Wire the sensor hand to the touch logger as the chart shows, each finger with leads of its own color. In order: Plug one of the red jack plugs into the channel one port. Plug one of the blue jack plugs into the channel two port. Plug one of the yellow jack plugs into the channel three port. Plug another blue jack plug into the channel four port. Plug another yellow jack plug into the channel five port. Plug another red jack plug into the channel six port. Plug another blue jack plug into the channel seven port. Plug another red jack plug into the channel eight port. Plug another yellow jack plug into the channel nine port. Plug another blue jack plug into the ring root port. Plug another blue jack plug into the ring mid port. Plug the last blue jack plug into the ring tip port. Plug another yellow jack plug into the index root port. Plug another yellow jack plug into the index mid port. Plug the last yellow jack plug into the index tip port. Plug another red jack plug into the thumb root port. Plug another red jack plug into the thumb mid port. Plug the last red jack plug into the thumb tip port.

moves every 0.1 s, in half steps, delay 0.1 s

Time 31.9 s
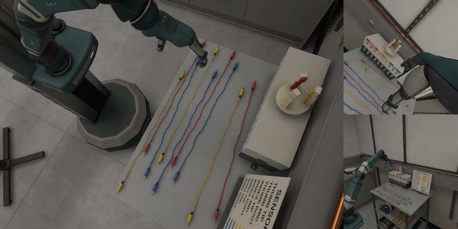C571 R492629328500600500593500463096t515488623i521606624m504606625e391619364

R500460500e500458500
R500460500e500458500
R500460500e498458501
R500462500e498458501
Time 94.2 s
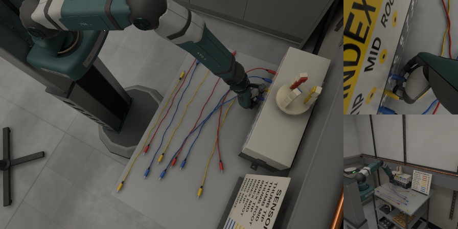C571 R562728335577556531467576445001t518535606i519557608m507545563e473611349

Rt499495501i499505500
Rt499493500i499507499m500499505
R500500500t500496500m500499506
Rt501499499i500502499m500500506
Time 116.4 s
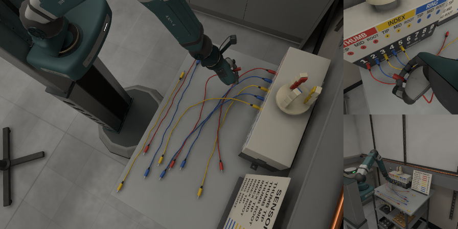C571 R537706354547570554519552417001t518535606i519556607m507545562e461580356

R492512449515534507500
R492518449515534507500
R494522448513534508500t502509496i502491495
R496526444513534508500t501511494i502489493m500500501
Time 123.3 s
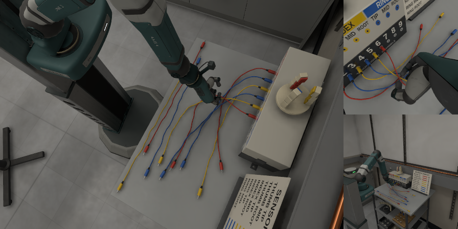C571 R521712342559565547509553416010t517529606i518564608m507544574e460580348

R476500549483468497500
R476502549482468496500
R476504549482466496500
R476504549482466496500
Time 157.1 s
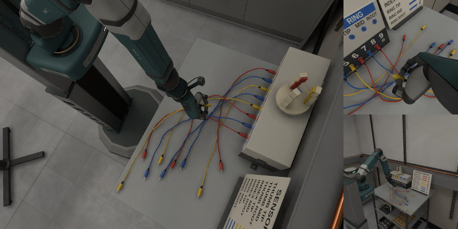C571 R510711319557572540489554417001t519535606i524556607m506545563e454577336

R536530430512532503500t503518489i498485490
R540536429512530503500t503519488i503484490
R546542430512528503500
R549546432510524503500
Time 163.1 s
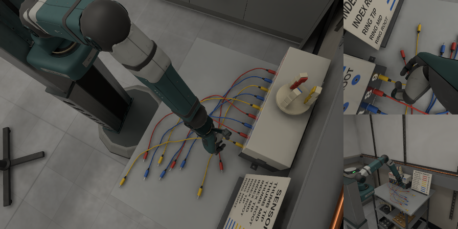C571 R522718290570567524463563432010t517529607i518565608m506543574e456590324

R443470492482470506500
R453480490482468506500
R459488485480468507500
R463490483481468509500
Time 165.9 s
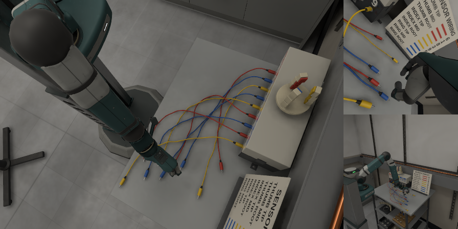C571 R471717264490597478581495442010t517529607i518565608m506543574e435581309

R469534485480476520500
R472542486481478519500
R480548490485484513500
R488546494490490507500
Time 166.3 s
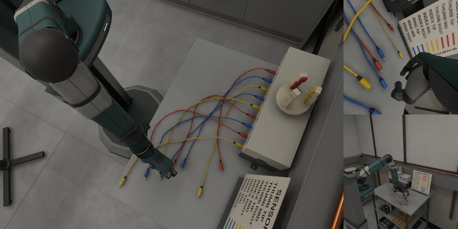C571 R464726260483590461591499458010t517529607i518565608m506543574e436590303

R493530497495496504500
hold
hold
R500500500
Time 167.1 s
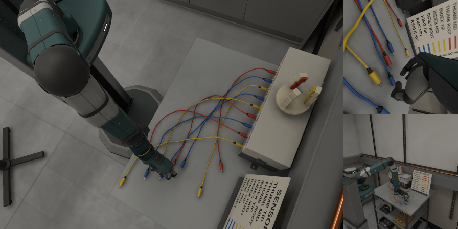C571 R463734260482589459592500460010t517529607i518565608m506543574e438598300

R500530500
R500518500
R500512500
hold
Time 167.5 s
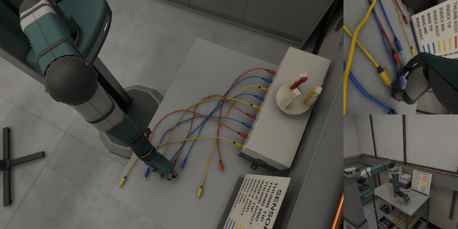C571 R463738260482589458592499460009t517529606i518564607m506543574e439602299

R500508503
Rt500504500i500496501
hold
R498508501
Rt501503500i501496501
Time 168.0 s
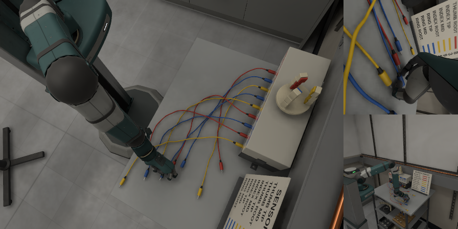C571 R464738260483589458592499460004t517533606i518561607m506543574e439602299

hold
Rt501498501i501496501
Rt501501499i500498499
Rt501509495i501491495m500500498
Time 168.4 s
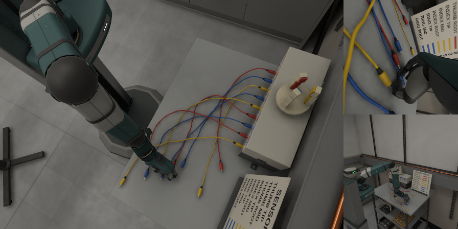C571 R464738260483589458592499460003t517533606i519559607m506543574e439602299

Rt503517490i503485491m500500497
Rt503518490i503484491m500500497
Rt503519490i503483491m500500497
Rm500500497
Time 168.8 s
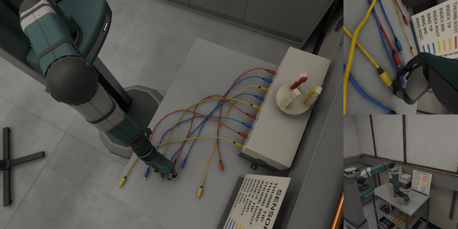C571 R464738260483589458592499460001t517535605i519558606m506543570e439603299

Rt503519489i503482490m500500497
Rt503519488m500500497
hold
R496500501500498503500m500500497
R497486502
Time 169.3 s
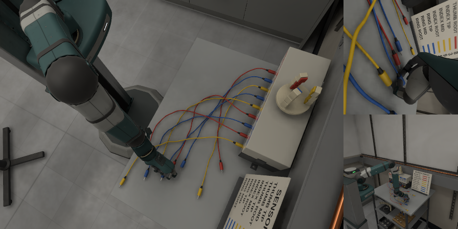C571 R464738260483589458592499460001t517535606i519558607m507543566e439602299

R503458508501494504500
R511428519500486510500t502516490i503486491m500501498
R520418530499478516500t502512493i502489494m500501498
R524428537500474517500t501509495i501492495
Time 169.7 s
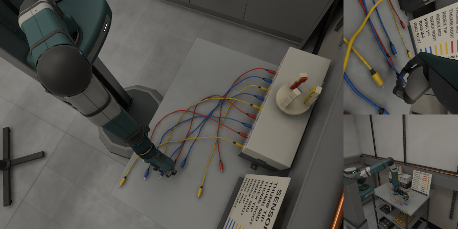C571 R465727263481588456594504467000t518536606i518558607m507544564e438589305

R527442537499472518500t501511494i502490494m500501499
R528454539499470518500t502513493i503488493
R530460538500470520500
R531464536499470518500t501510495i502490495
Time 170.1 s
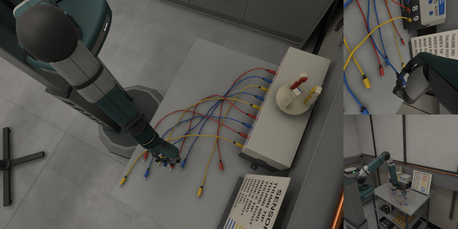C571 R471715271479585451598517488001t518536606i518558607m506545562e438578314

R531470536499470518500t501508496i502492496
R531474536497470517500
R533476535499470516500
R533478535499470516500
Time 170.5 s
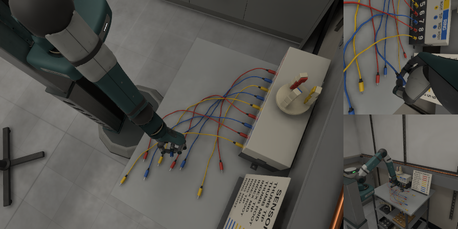C571 R476709277480581445596528507001t518535606i519558607m506545562e439573320

R534480533497468517500
R535482531497468517500
R537484530499470516500
R540486531498470514500
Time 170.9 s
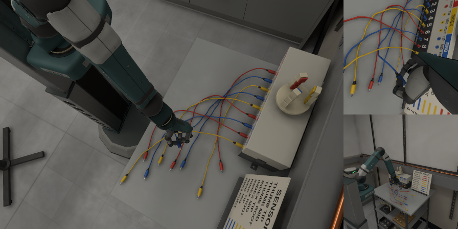C571 R484704285485578439586541531001t518536606i520558607m506545562e441569328

R541488529498468514500
R543490525498468514500
R546492523498468514500i501491495
R552492521498468514500i501492495
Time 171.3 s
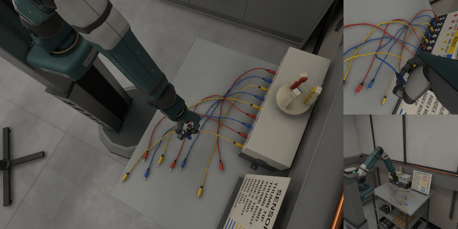C571 R492702290491575435573550547001t518536606i520558607m506545562e443569331

R557494518498468514500t501510495i501490494
R564498513498468514500t501512494i501488493
R576504506499470513500t502514492i502487491
R588510495498472511500t502516491i502485490
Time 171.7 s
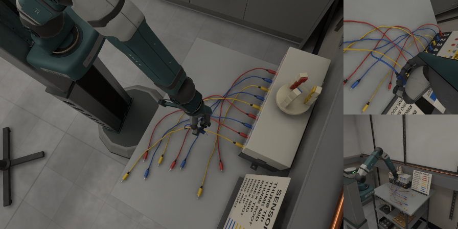C571 R507701293500573432552558563001t517536606i519558607m506545562e450574334

R591514486499476508500t503518489i504484489
R585516478499484506500i504483488
R572514477500492503500
R552512480500496500500
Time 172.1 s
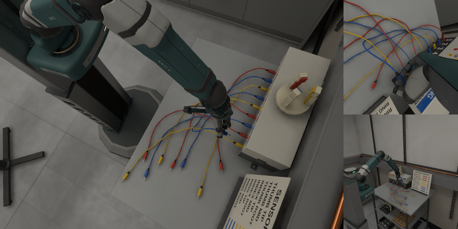C571 R526704290505573432538562569000t518536606i518558607m506545562e459587333

R529508486
R511502495
Rt502516490i503484489
Rt502513493i503487492
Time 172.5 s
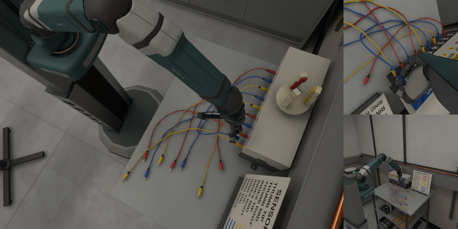C571 R531705288506573432537562569000t518536606i519558607m506545562e460590332

R500500500t501508496i502491495m500501499
Rt501507497i501492496m500500499
hold
R500500500m500500501
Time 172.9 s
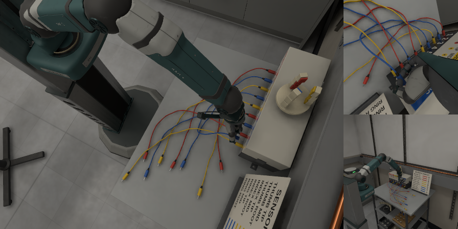C571 R531705288506573431537562569001t518536606i519558607m506546562e460590332

hold
R503500498501496504500
R508500494501486512500
R508500494502484513500
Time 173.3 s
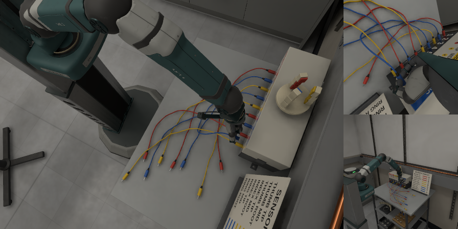C571 R532705287506573432534563570001t518535606i518558607m506546562e461592331

R505500496501490509500t501509495i502491494
R502500499i502491495
Rt501508496i502492495
hold
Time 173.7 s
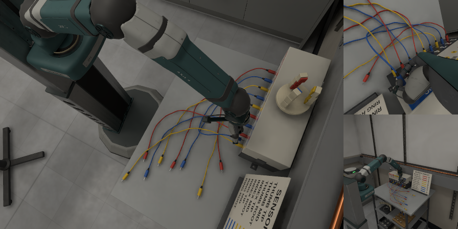C571 R533705287507574433526564573001t518535606i519558607m506546562e462594331

hold
hold
hold
R500500497
hold
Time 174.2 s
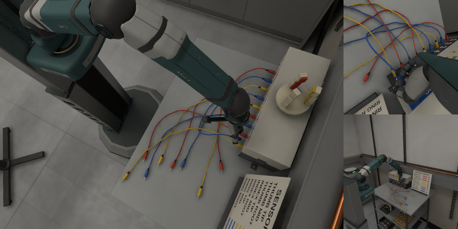C571 R533705287507574433526564572001t518535606i519558607m506546562e462594331

hold
hold
R500498503499502498500
R501498504500504497500
R506498501
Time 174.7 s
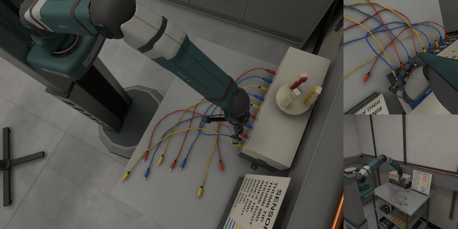C571 R533705287506574433528564572001t518535606i519558607m506546562e462594331

R508500497
R508500494
R508500494
R509498499499500498500
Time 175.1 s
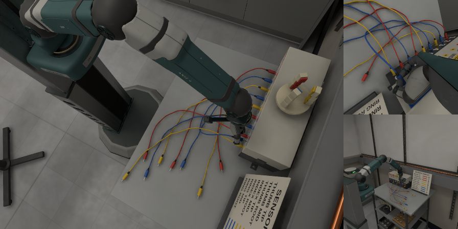C571 R535705286506574433528564572001t518535606i519558607m506546562e462595331

R508498501
Ri501491495
Rt500511494i501489493
Rt501513493i502487492
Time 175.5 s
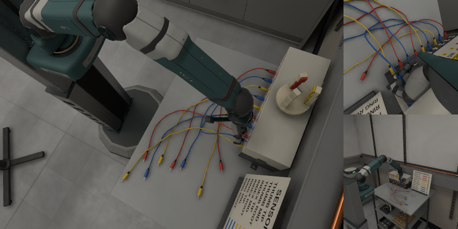C571 R535705286507573432528563572002t518535606i518558607m506546562e463596331

Rt501515492i503486491
Rt501517490i503484489
Rt502519489i504483488
R505498496
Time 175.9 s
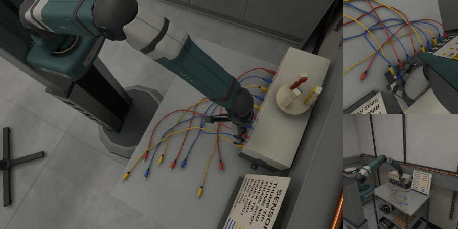C571 R536705286507573432528564572001t519535606i520557607m506546562e463596331

R511498495
R513496491t501518489
R513498488
R515496487
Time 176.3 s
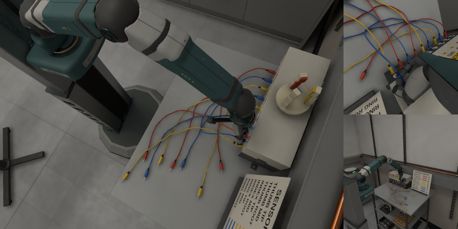C571 R537705285506574433528564572001t519536605i518558607m506546562e463598331

R515494489
R516496491
R517496493
hold
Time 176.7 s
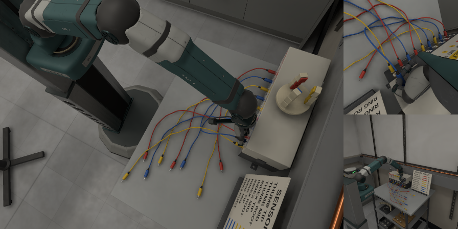C571 R538705285507573432528564572000t520537605i518558607m506546562e464599330

hold
hold
R504498499500500500500
R501498502
R497498502t499517491i504482487
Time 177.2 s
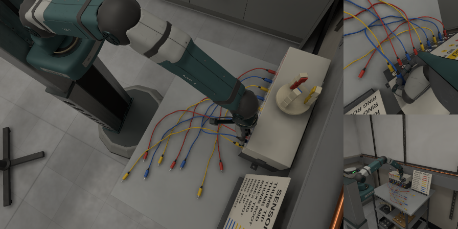C571 R538705285506574433528564572000t520536605i518558607m506546562e464599330

R495498504t499513493i503486490
Rt500504498i501495497
Rt501499500i500501500
Rt501497500i499503500
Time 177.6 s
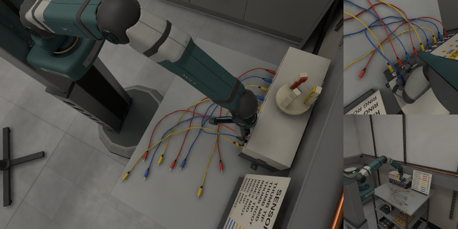C571 R538705285506574433528564572001t519536606i519558607m506546562e463598331

Rt501495500i499504500
hold
R500500500t500498500i500503500
Rt499499500i500502500m500499505
